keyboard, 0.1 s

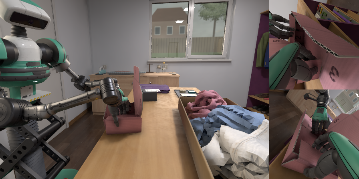R -77 261 617, 13 95 27, 0 -27 96, 62, tips 16 5 124, 21 80 125, 4 83 125, -13 79 122, -27 81 109. L -53 307 821, 63 77 -6, 11 0 99, 0, tips 11 -40 122, 20 -55 126, 4 -51 124, -12 -49 120, -27 -50 109. Base. Camera 1131, 0 21 98, 100 1 0

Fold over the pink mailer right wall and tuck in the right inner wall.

R> s1 x15 thumb 0 -1 0
